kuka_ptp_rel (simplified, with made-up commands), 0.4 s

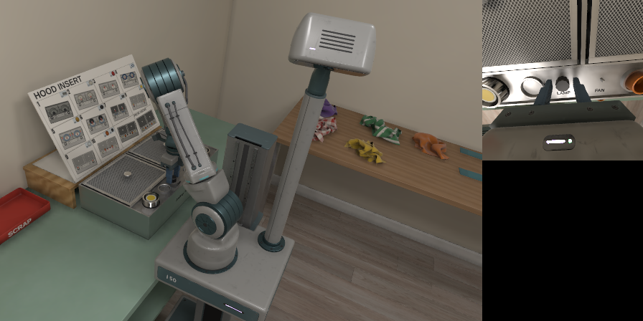R joints 97 33 -43 125 39 36 -77, -214 -297 961, 0 -1 -100, -100 2 0, 41. Torso joints 594. Base. Camera 772 245 1834, -80 -23 -56, -38 91 16

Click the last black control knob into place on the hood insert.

PTP_REL {A1 -3.09, A2 -2.90, A3 -6.33, A4 -0.69, A5 -3.58, A6 5.25, A7 8.77}
